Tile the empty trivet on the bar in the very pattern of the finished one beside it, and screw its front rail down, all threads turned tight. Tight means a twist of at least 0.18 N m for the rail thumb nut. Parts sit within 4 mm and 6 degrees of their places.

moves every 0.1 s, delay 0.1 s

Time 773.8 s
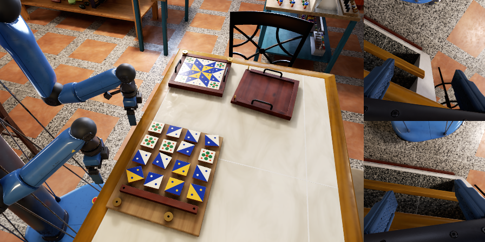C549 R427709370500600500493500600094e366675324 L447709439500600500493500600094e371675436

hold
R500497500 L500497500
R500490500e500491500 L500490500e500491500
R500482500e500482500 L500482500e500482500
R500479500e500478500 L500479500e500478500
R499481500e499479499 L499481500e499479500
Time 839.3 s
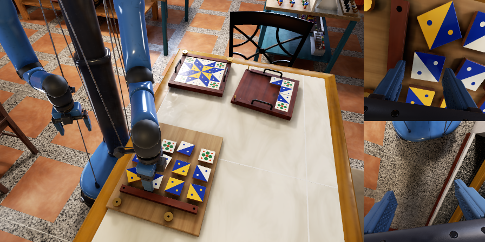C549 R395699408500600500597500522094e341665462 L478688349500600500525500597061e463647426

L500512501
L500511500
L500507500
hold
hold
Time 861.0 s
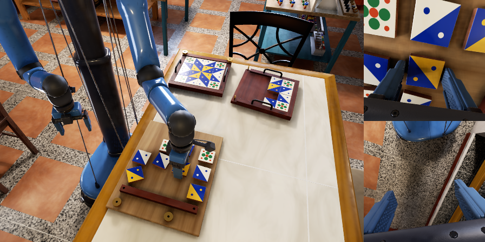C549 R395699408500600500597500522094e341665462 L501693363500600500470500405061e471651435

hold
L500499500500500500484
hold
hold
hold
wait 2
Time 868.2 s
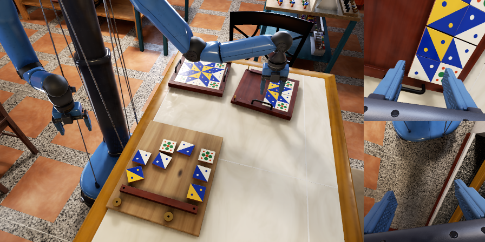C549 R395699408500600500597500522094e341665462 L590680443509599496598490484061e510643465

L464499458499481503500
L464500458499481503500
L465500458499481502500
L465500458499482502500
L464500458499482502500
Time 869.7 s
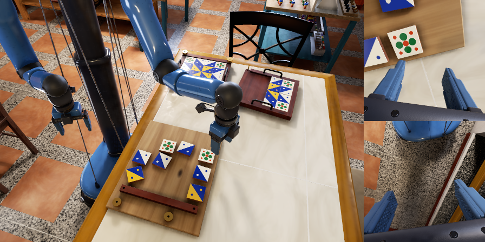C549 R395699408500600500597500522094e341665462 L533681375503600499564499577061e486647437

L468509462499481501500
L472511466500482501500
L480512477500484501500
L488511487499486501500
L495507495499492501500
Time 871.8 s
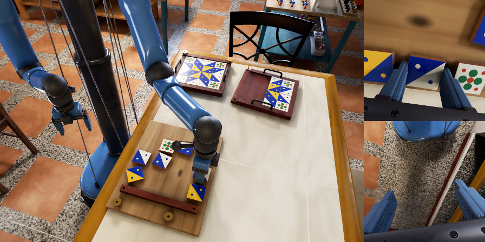C549 R395699408500600500597500522094e341665462 L519693358500600500531500595051e480643427

L500485501500501500493
L503480505500506500504
L507479511500512500500
L513480520500515500500
L518482528500515500500
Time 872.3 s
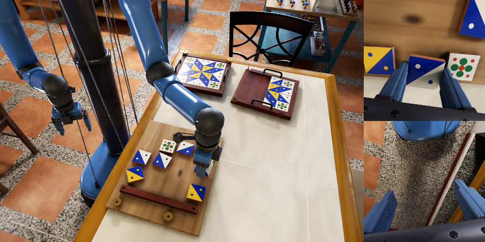C549 R395699408500600500597500522094e341665462 L521684361500600500543500590051e482644429

L521486533498515498500
L522490534496515496500
L522493534495515495500
L522494534496514494500
L522496534498514494500
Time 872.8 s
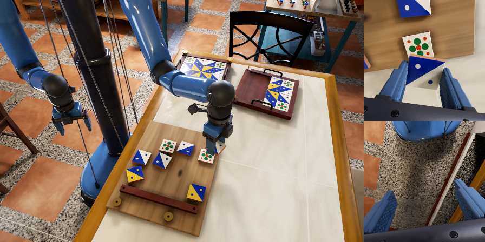C549 R395699408500600500597500522094e341665462 L531678377504600494565502576051e483649440

L522498534499515495500
L522499534500515496500
L522500535501514496500
L523500535502514496500
L523500535503515496500
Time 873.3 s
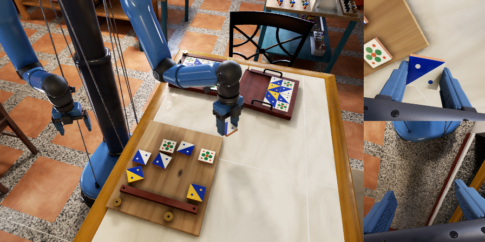C549 R395699408500600500597500522094e341665462 L544677398512599489584496553051e484655453

L522500534503515497500
L522500534503514497500
L522499534503514497500
L523499535504514498500
L523500535504515498500
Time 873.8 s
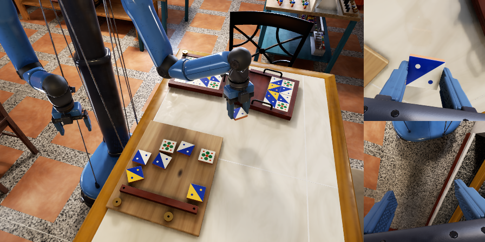C549 R395699408500600500597500522094e341665462 L555677415514599490595489530051e487656459

L522500534504515498500
L522500534504514499500
L522499535505514500500
L522499535505515500500
L523499534504515500500
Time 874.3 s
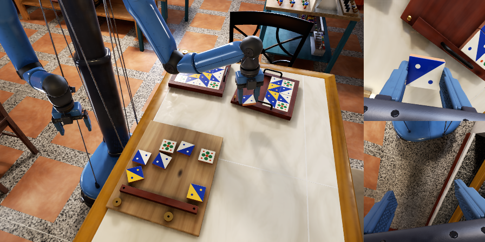C549 R395699408500600500597500522094e341665462 L569678436513599495599487499051e494654465

L522502533504514502500
L520505530504514504500
L512515519504515507500
L505523508503515509500
L501521502502512506500
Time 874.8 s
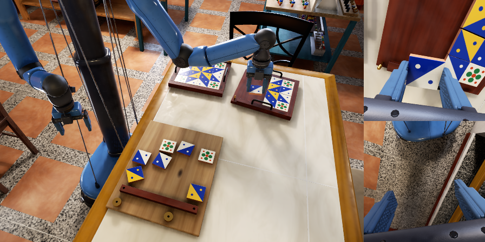C549 R395699408500600500597500522094e341665462 L578682451503600499596496471051e503649469

L500515500501509502500
L499507499500506500500
L499501500500502499500
hold
hold
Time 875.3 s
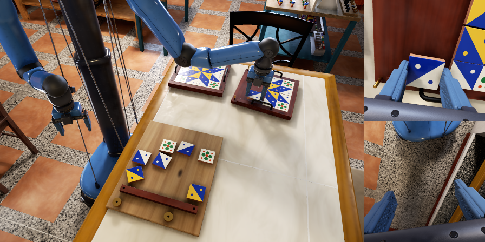C549 R395699408500600500597500522094e341665462 L578688451500600500591500460051e503649469

L500504500
L500508500
L499508499
L499506498
L499504499
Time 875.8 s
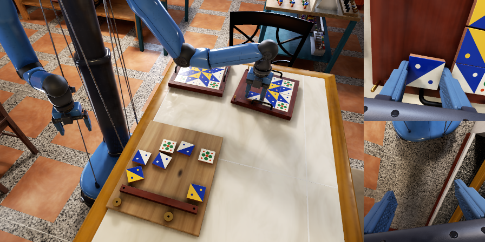C549 R395699408500600500597500522094e341665462 L578691451500600500592500460051e502649469

L499503500500500500510
hold
hold
hold
hold
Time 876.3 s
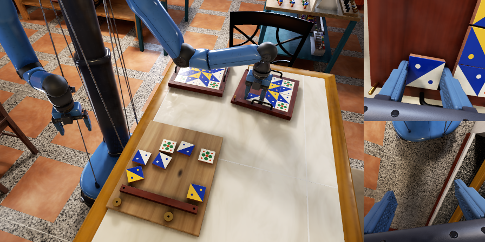C549 R395699408500600500597500522094e341665462 L578692451500600500592500460059e502650469

hold
L500499500499500499500
L500496500497500493500
L501493499495500488500
L506495497496500491500
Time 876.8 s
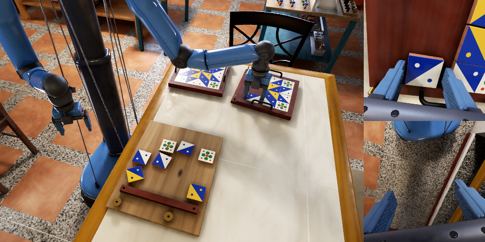C549 R395699408500600500597500522094e341665462 L578691450510599496591489460061e497653470

L511498495
L511500495
L509501496
hold
hold
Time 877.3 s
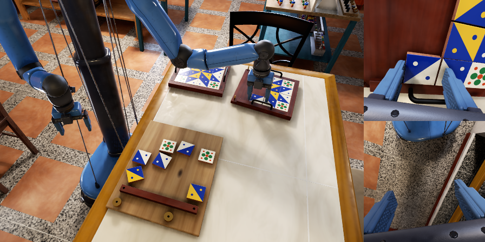C549 R395699408500600500597500522094e341665462 L583690448512599495591487460061e500651469

hold
hold
hold
L499494501500500501500
L497487500501500502500
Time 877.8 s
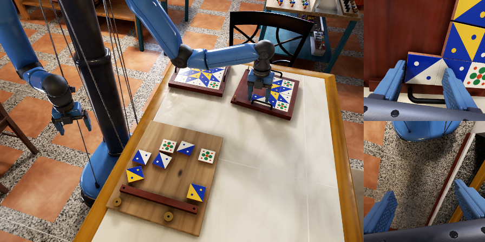C549 R395699408500600500597500522094e341665462 L582689448512599495591487460061e500651469

L492479496501500502500
L485475489
L473481479
L462491470
L457497466499501498500
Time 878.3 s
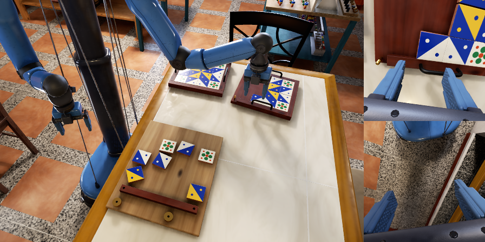C549 R395699408500600500597500522094e341665462 L571680440511599495591488460061e495653466

L456499466498501496500
L456500466497501496500
L456500466497501497500
L457501466497500498500
L457501466497500500500
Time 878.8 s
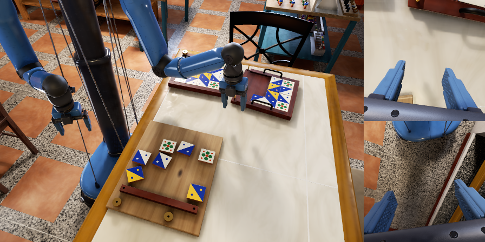C549 R395699408500600500597500522094e341665462 L550680423517598492589481459061e481659464

L457500466497501500500
L457500465497501501500
L457500465497501502500
L457500466497501502500
L456500466497501502500
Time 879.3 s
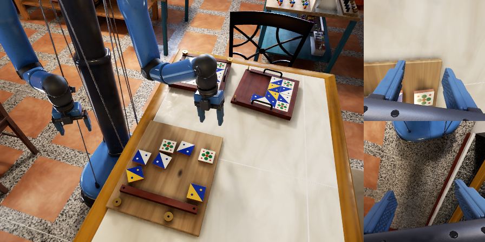C549 R395699408500600500597500522094e341665462 L524680402516598486589479460061e468662462

L457500466497501503500
L457501466498502504500
L457502465499502504500
L457504465500501505500
L458506466501501505500
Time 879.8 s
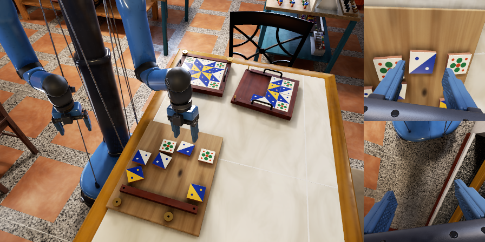C549 R395699408500600500597500522094e341665462 L500681383510598483589484458061e464661456

L461509469503501505500
L466512473505500505500
L476513481506500504500
L486512489506500503500
L494507496
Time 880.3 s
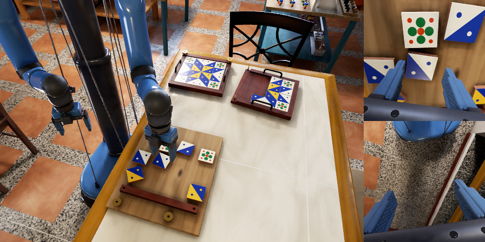C549 R395699408500600500597500522094e341665462 L485687370503600492590494457061e462658447

hold
hold
hold
L500505500503500501500
L500511500505500502500
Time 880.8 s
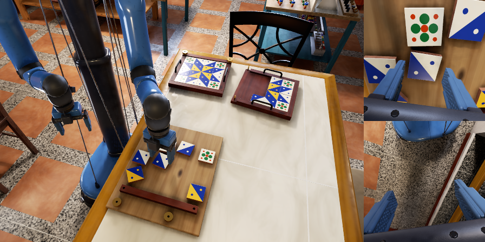C549 R395699408500600500597500522094e341665462 L484688370502600495590496457061e462657445

L500512499504500501500
L500510499503500501500
L500506500
hold
hold
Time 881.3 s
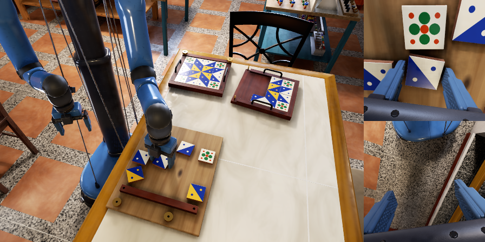C549 R395699408500600500597500522094e341665462 L484693369500600500590500457061e463657443

L500499500500500500484
hold
hold
hold
L500499501
